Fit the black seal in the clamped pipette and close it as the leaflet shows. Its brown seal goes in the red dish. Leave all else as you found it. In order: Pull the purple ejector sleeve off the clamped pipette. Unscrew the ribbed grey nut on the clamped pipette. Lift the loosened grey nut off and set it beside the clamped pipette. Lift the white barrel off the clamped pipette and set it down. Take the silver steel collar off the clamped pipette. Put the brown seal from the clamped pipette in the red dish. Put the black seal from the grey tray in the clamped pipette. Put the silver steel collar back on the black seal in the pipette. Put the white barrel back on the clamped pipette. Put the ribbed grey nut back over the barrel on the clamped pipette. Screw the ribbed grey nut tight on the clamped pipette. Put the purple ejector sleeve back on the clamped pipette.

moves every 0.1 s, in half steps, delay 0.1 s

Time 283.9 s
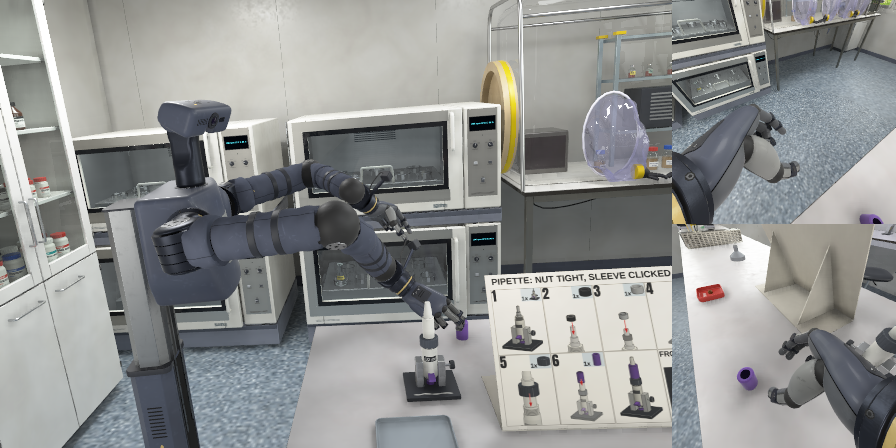C515 R560644536544582536562501422055t515512624i524581626m507581626r490540566l479540559e495562479 L543604601554582481467500406032t515486625i515421626m506456574r491459566l479461559e473562657

R512506511500474497500
R507504508501484498500
R502502504500492500500
hold
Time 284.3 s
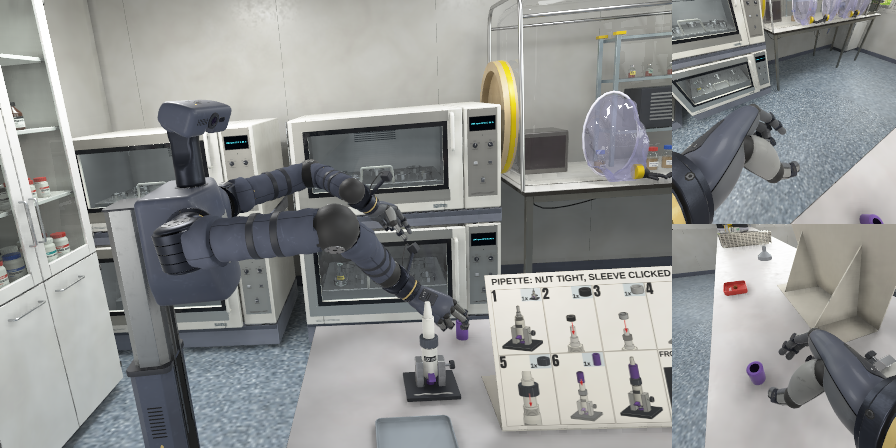C515 R561646538538582543575500433055t515512624i524581626m507581626r490540566l479540559e494563476 L543604601554582481467500406032t515486625i515421626m506456574r491459566l479461559e473562657

hold
R500500500
R502502501t500501501m499499500
R510514510t501508499i499496499m499496499
R518526519t500503500i500497500m500497500
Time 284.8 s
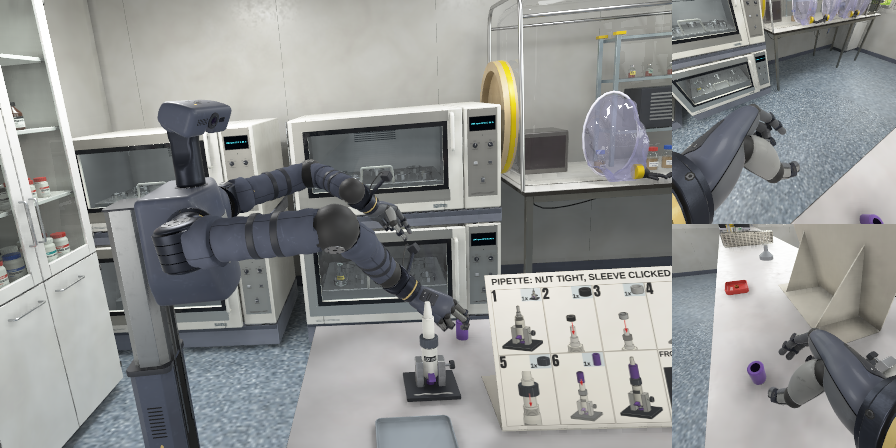C515 R562646539538582543575500433054t515512625i524581626m506581626r490540566l479540559e494563476 L543604601554582481467500406032t515486625i515421626m506456574r491459566l479461559e473562657

R522534524t501510499i499494500m500495499r500500499l500500499
R522534527t500498500i500500501m500500501r500500501l500499500
R522526524i500501500m500501500r500500501
R517518520r500500501l500500501e501534516
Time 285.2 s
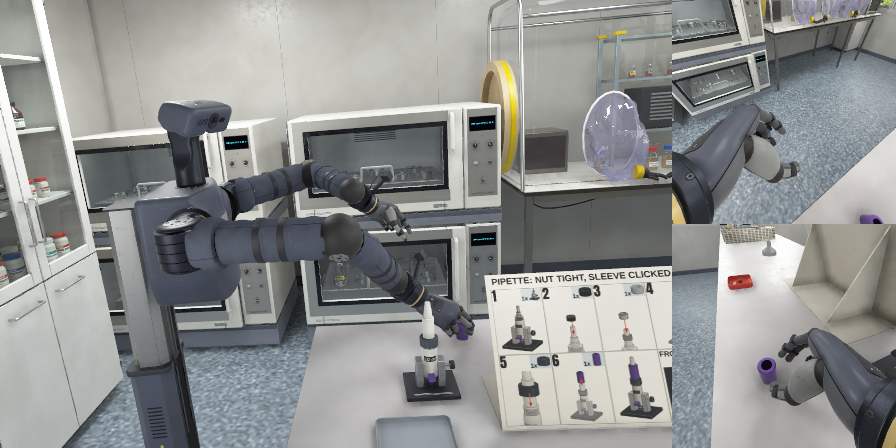C515 R567654544538582543575500433044t516518624i523577626m506577625r490540566l479539559e496569483 L543604601554582481467500406032t515486625i515421626m506456574r491459566l479461559e473562657

R517512518e500540507
R514510515e500530513
R507504510e500514507
R502500504e500506503
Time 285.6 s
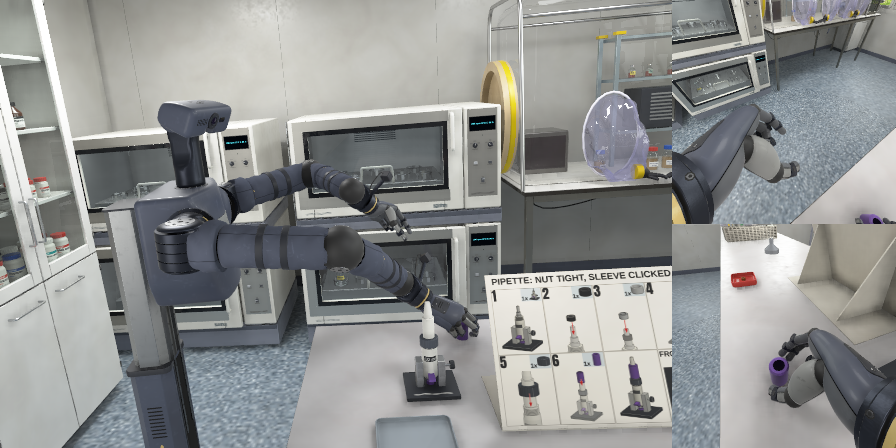C515 R570656548538582543575500433049t515515624i524579626m506579625r490540566l478539560e496577487 L543604601554582481467500406032t515486625i515421626m506456574r491459566l479461559e473562657

hold
hold
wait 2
R500500500t500506500i500495500m500495500
hold
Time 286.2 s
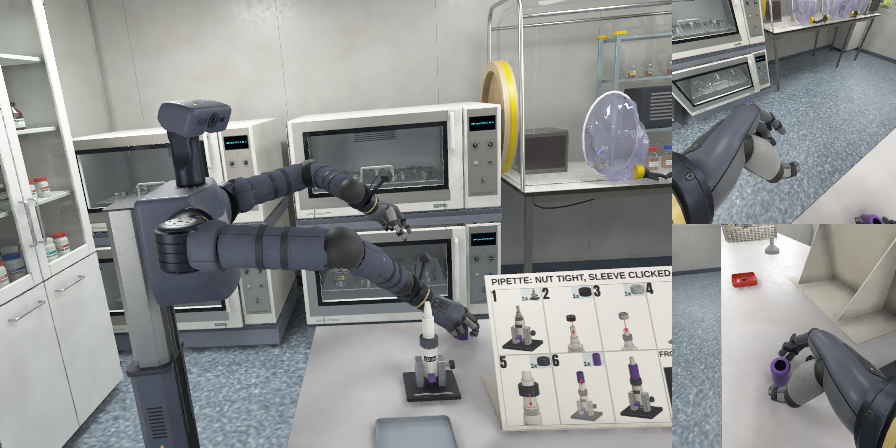C515 R570656548538582543574500433049t515515624i524579626m506579625r490540566l478539560e496577487 L543604601554582481467500406032t515486625i515421626m506456574r491459566l479461559e473562657

Ri500495500m500495500
Rt500504500i500494500m500495500
Ri500494500m500495500
Rt500503500i500494500m500495500
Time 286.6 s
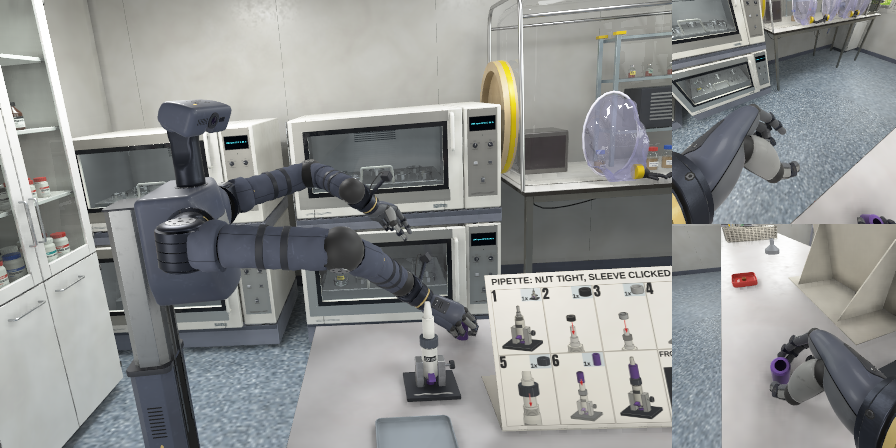C515 R570656548538582543574500433037t515521624i524572626m506573625r490540566l478539560e496577487 L543604601554582481467500406032t515486625i515421626m506456574r491459566l479461559e473562657

Rt500503500i500494500m500495500
Rt500503500i500494500m500495500
Rt499500500i500494500m500495500
Rt500504499i500497499m500498499
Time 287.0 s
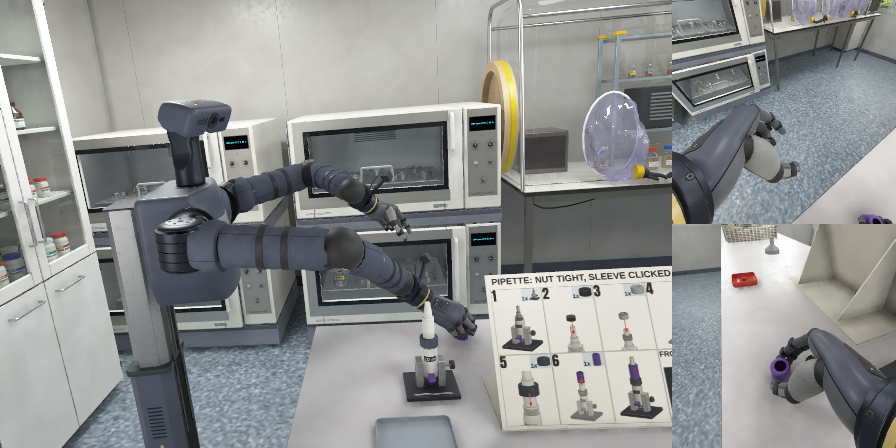C515 R570656548538582543574500433028t515523624i524565626m506566625r490540566l478539560e496577487 L543604601554582481467500406032t515486625i515421626m506456574r491459566l479461559e473562657

Rt501516496i499493497m500495497r500500497l501500498
Rt502527492i498489496m499491496
R500494500t503529491i498487496m499489496r500500497l501500497
R500482500i498486495m500488495r500500497
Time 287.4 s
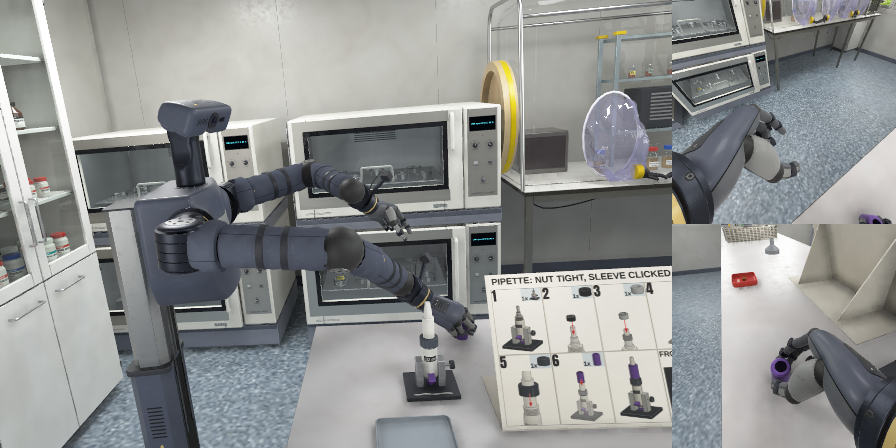C515 R570656548538582543574500433025t515525624i524564625m506565625r490540564l479539558e496577487 L543604601554582481467500406032t515486625i515421626m506456574r491459566l479461559e473562657

R498464496i498485495m500487495r500500497l501500498
R490448490500504500500r500500497l500500498
R474438478500508500500r500500497l500500498
R457434460500516500500
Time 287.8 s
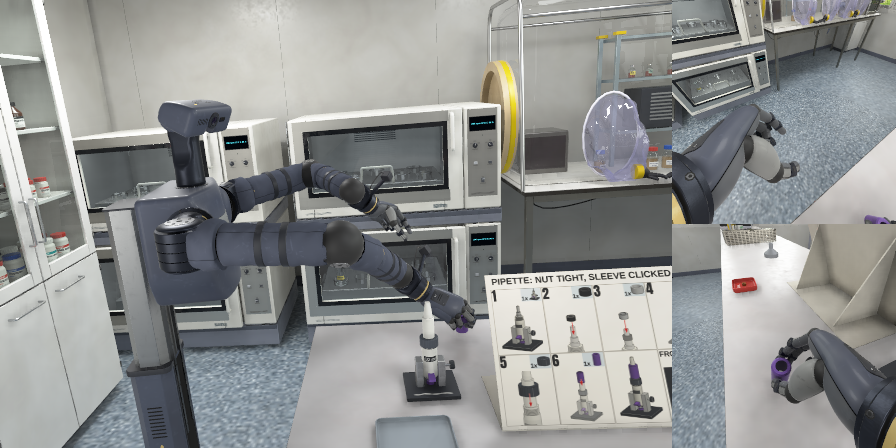C515 R569647546539582542573500432024t515526624i525563625m506565625r490540561l479539555e495569482 L543604601554582481467500406032t515486625i515421626m506456574r491459566l479461559e473562657

R446434449502520501500r500501497l500501498e488442453
R441436445502522501500e483444450
R441436445499522502500
R441436448499522502500r500501498l500501498
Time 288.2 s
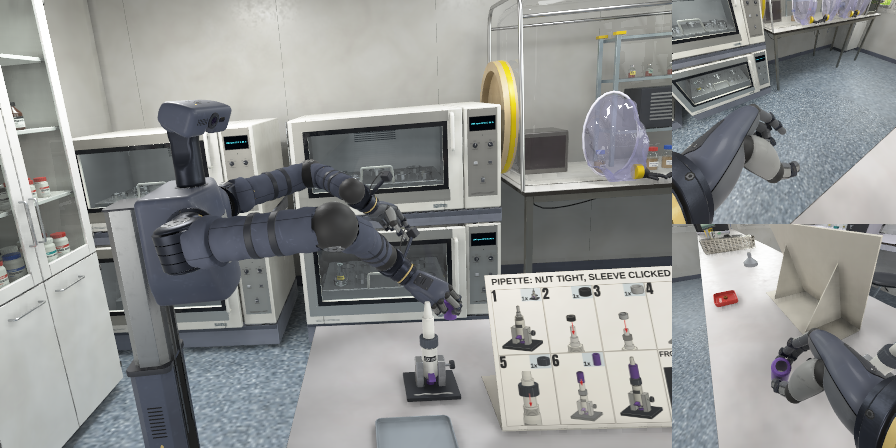C515 R557633535545581536562500421023t515526624i525563625m506565625r490541558l479540553e492558471 L543604601554582481467500406032t515486625i515421626m506456574r491459566l479461559e473562657

R443436446500522500500
R441438445500522500500
R441438445499522502500r499502499
R442438444499522502500
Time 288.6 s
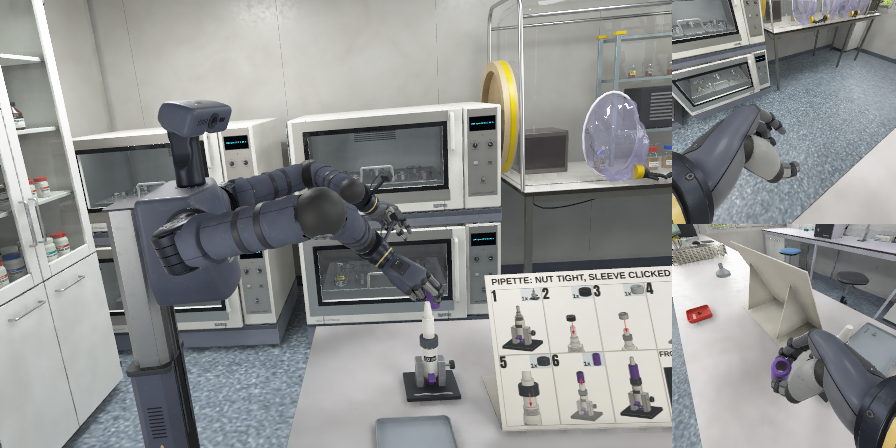C515 R546620525550581529550500413023t515526624i525563625m506565625r490541556l478541551e488551463 L543604601554582481467500406032t515486625i515421626m506456574r491459566l479461559e473562657

R445440441499526502500
R450442437499528502500
R462450428500528500500e463472459
R477464417500528500500
